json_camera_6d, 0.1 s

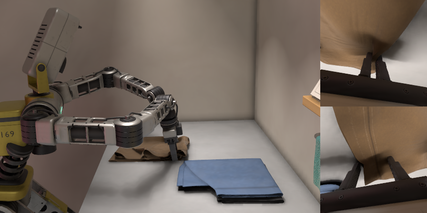R 55 178 1519, 18 92 36, 3 -37 93, 65. L 66 140 1677, 40 91 12, 8 -17 98, 11. Base. Camera 1350, -4 -97 -24
{"right": {"position": [0.055, 0.178, 1.519], "rotation": [-0.982, 0.158, 0.100, 0.035, -0.371, 0.928], "gripper": 0.065}, "left": {"position": [0.066, 0.140, 1.677], "rotation": [-0.911, 0.386, 0.144, 0.082, -0.172, 0.982], "gripper": 0.011}, "base": [0.000, 0.000, 0.000]}

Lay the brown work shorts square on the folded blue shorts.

{"right": {"position": [0.055, 0.182, 1.520], "rotation": [-0.982, 0.158, 0.100, 0.034, -0.371, 0.928], "gripper": 0.065}, "left": {"position": [0.066, 0.145, 1.678], "rotation": [-0.914, 0.381, 0.142, 0.081, -0.172, 0.982], "gripper": 0.005}, "base": [0.000, 0.000, 0.000]}
